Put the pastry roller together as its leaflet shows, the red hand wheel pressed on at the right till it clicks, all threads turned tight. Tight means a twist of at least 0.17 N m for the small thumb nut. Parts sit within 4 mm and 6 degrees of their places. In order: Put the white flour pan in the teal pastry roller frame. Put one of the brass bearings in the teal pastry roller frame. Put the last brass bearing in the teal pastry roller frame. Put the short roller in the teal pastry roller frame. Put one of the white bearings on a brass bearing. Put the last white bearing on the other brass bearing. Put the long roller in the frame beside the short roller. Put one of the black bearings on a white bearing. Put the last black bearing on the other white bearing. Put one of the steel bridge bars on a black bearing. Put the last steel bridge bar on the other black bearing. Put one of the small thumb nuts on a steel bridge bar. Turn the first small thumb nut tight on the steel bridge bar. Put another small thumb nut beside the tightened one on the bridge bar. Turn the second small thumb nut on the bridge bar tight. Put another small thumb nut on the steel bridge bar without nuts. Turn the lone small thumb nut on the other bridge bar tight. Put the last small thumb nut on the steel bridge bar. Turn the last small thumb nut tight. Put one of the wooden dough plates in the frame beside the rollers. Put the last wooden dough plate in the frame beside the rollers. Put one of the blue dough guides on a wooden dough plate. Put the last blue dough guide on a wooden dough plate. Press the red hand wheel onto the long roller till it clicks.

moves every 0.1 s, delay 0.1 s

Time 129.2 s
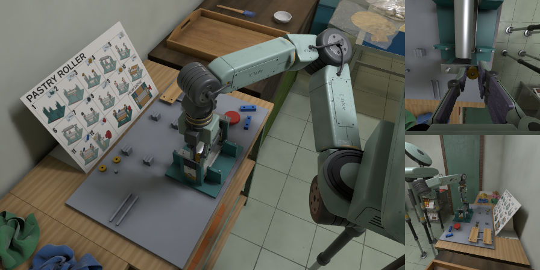C551 R499668369499600500587500451021e578619412

R500500500500481500500
R499500500500456499500e487526512
R499500500500444500500
R500500499500442500500
R501500500500442500500e493513504
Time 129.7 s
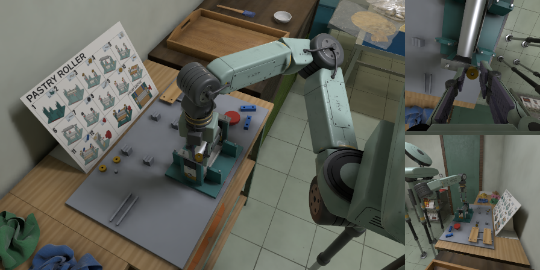C551 R499668369500600500599500487027e575626415

R500500500500443500500e500497499
R500500500501443500500e500497499
R500500500501442500500e498501500
R499501500500442500500e499501500
R500500500500443500500e499499499
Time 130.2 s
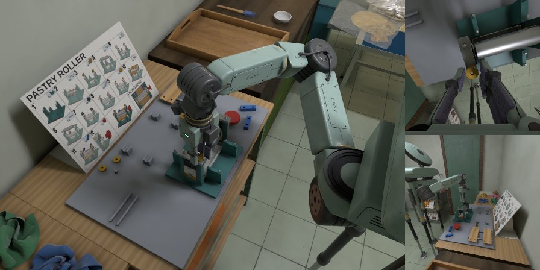C551 R499668369500600500561500579027e573629416

R500500500500442500500e501499500
R500500500500442500500e501499500
R500500500500443500500e501499500
R500500500500442500500e501499500
R500500500500442500500e501499500
